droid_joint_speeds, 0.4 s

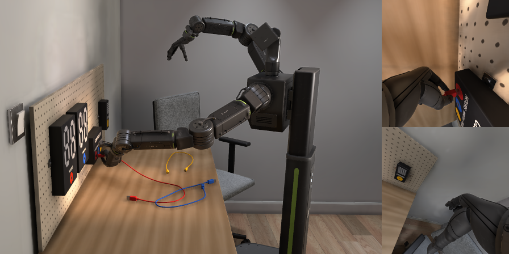R joints 147 21 -124 79 116 -69 48, 562 -95 450, 0 0 -100, 100 0 0, 81, tips 13 -10 103, 18 89 104, 3 90 105, -11 90 102, -24 88 86. L joints 44 60 -37 53 111 -55 117, 628 501 89, 86 -50 -5, 5 -1 100, 1, tips 13 -29 104, 13 -48 105, 6 -38 52, -9 -36 47, -18 -35 43. Torso joints 677. Base. Camera -356 1961 654, 36 -90 -24, -92 -38 3

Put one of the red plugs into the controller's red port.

[0.00, 0.00, 0.00, 0.00, 0.00, 0.00, 0.00, 0.00, 0.000, 0.000, 0.000, 0.000, 0.000, 0.000, 0.000, 0.000, 0.000, 0.000, 0.000, 0.000, 0.000, 0.000, 0.000, 0.05, -0.03, -0.01, -0.07, -0.02, -0.03, -0.03, 1.00, 0.000, 0.000, 0.000, 0.000, 0.000, 0.000, 0.000, 0.000, 0.000, 0.000, 0.000, 0.000, 0.000, 0.000, 0.000, 0.000, 0.000, 0.000, 0.000]
